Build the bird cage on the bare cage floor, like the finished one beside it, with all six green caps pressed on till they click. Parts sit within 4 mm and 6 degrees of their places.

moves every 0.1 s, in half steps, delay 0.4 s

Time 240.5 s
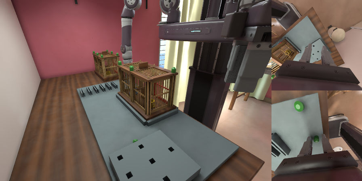C525 R486582466508599486586501551034e497457471 L550524308500600500475500403035e570406337

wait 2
R502484501
R503466500
R504446482
R505432465
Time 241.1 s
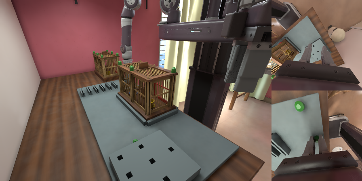C525 R486582466508599486586500551017e497457471 L550524308500600500475500403035e570406337

R507422449
R507418439
R510416436
R514416437
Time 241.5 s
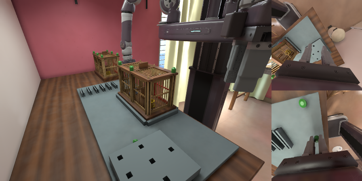C525 R486575464507599486586501551017e498450469 L550524308500600500475500403035e570406337

R516416438
R519416438e530426462 Le502500501
R521418435
R525422433
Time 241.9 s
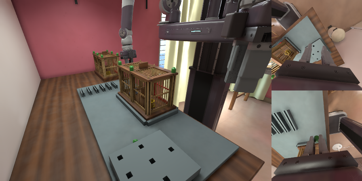C525 R488557452507599487586501551017e503434460 L550524308500600500475500403035e570406337

R533434426
R541448420
R550466417
R559480416
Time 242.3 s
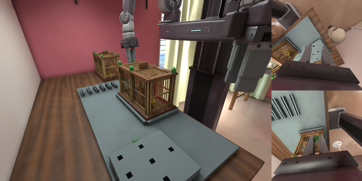C525 R492537436507599487586501551017e511417451 L550524308500600500475500403035e570406337

R566490417
R569496422
R570498431
R566500443
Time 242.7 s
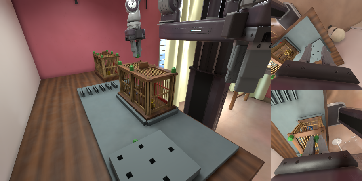C525 R502528419507599487586501551017e520408443 L550524308500600500475500403035e570406337

R545508462e513504467 Le502500501
R522516482
R507514495
R502508501
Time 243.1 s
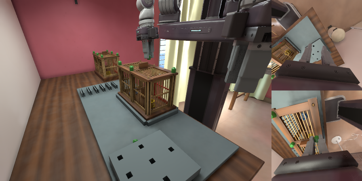C525 R517527402507599486586501551017e528406434 L550524308500600500475500403035e570406337

R502502501
hold
hold
R500500503
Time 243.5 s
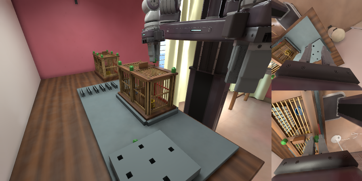C525 R521530398508599485586501551017e529408428 L550524308500600500475500403035e570407338

hold
hold
hold
hold
hold
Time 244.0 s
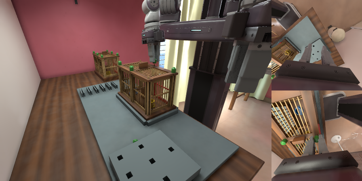C525 R521531398508599485586501551017e529409428 L551524308500600500475500403035e570407338

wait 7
R500502503
R500504503498498499500
R500508503
R500510503
R500510503
R500510503
hold
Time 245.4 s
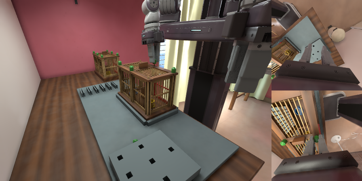C525 R521531398508599485586501551017e529410429 L550524308500600500475500403035e570407338

hold
R502500501
hold
hold
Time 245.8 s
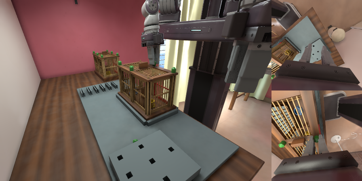C525 R521533398509598485586500552017e529412428 L550524308500600500475500403035e570407338

R500498503500500500510
R500498503500500500509
hold
hold
R502496501
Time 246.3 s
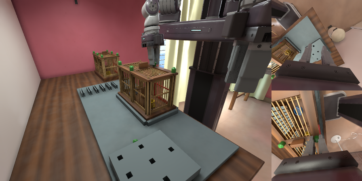C525 R521534398509598485585501552017e529412428 L550524308500600500475500403035e570407338

R502488501
R500482503
R502482504
R500486503
R500490503
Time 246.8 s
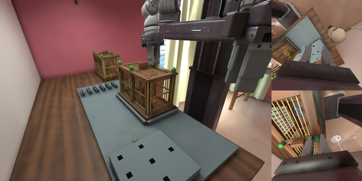C525 R521534398509598485586500552026e529412428 L550524308500600500475500403035e570407338

R500494503
hold
R500498503
R500498503500500500474
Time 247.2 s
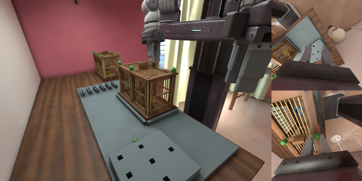C525 R521531398509598485586500552026e529409429 L550524308500600500475500403035e570407338

hold
hold
hold
hold
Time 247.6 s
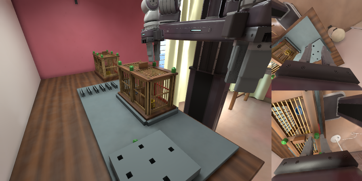C525 R521530398509598485585500552026e529408429 L550524308500600500475500403035e570407338

R502502501
R502506501
hold
R502504504
hold
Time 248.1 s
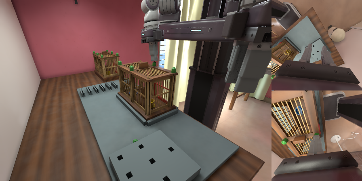C525 R521530398509598485585500552000e529408429 L550524308500600500475500403035e570407338

hold
R500508503
R502512501
R502514501
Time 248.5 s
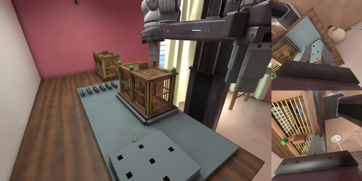C525 R521530398509598485585501552000e529409429 L551524308500600500475500403035e570407338

R503518502
R502518504
R502520504
hold
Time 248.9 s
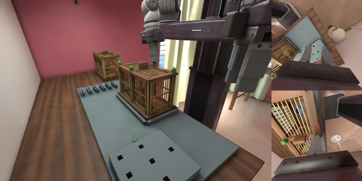C525 R521530398508598485585501552000e529409429 L551524308500600500475500403035e570406338

hold
R501504506
R498492509
R492482514501506498500
R486478524504512498534
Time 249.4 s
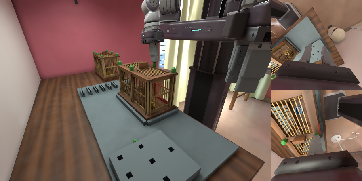C525 R521530398508598484586501552000e529410429 L551524308500600500475500403035e570407337

R478488541508518493500
R471500553510526490500
R464504561512532492500
R462506564513532490500
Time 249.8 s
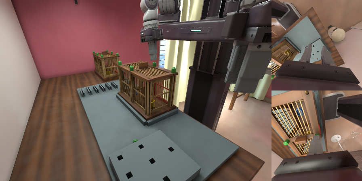C525 R520529400509598485586500550000e529408431 L550524308500600500475500403035e570407338

R462506564515532491500
R463506565516532492500
R465508564515532494500
R463512565515532494500
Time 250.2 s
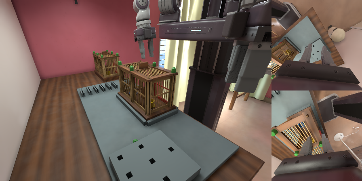C525 R512528412513599490595490530034e523406433 L550524308500600500475500403035e570406338

R463518565516532492500
R462526564518532494500
R462536564518532496500
R462544564518532496500
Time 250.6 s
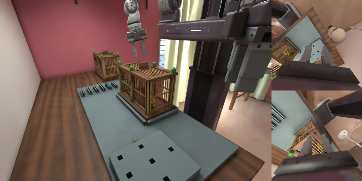C525 R505529424517598496598483509034e512406437 L550524308500600500475500403035e570406338

R462548564518532496500
R462548564518530496500
R462548564518530496500
R462550564520530498500
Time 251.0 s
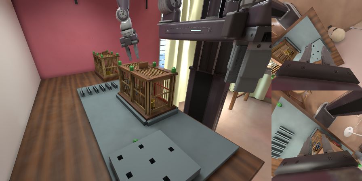C525 R495536439523597503595478479034e500412442 L550524308500600500475500403035e570406338

R463550563521530499500
R463550563521532499500
R462548564520530501500
R460548563520530501500
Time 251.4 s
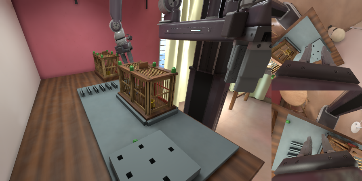C525 R486547453529595509587478455034e488423449 L550524308500600500475500403035e570406338

R460548563522530502500
R463550563522528502500
R464548558522528502500
R468544554520524501500
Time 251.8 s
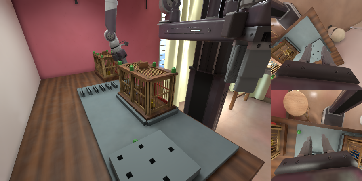C525 R478558467533593516573485433034e480436457 L550524308500600500475500403035e570406338

R477538535513516503500
R489532517508508503500
R498520506
R502510501
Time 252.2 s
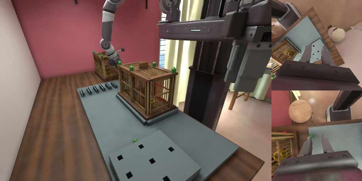C525 R470569480538590522556496418034e475451464 L550524308500600500475500403035e570406338

hold
R500500500
hold
hold
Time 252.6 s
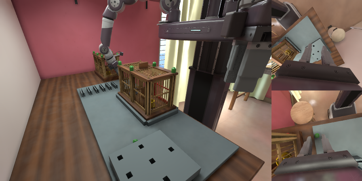C525 R467575483538589524552501414034e474460467 L550524308500600500475500403035e570406338

hold
hold
R503498500
R502498497
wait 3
R508508503 Le505506509
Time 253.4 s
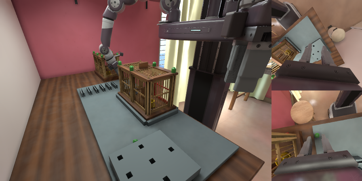C525 R467575483538589524552501415034e474460467 L550524308500600500475500403035e570406338

R513518506501500498500
R515520507
R511518506
R508514503
R506508502
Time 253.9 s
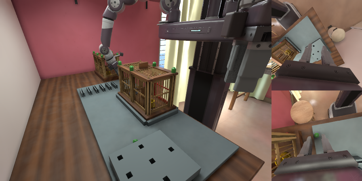C525 R468576483538589524552501415034e474461467 L550524308500600500475500403035e571407338

hold
hold
R502498501500500500466
hold
